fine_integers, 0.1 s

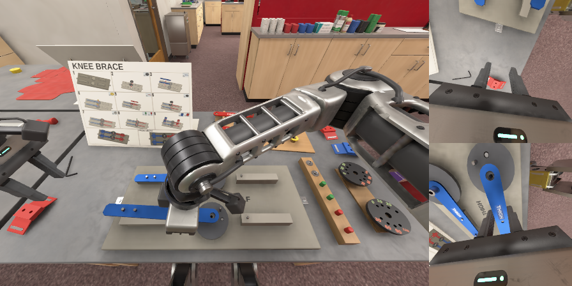R 226 72 79, 0 21 -98, -100 0 0, 28. L 260 350 151, 0 0 -100, -100 -1 0, 40. Base. Head 0 47. Camera 120 0 429, 68 0 -73, 0 -100 0
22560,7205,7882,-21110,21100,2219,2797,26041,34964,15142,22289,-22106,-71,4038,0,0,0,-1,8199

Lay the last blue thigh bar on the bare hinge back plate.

22567,7283,7324,-21147,21138,2154,60,26037,34944,15120,22288,-22108,-72,4037,-19,0,-4,-3,8195
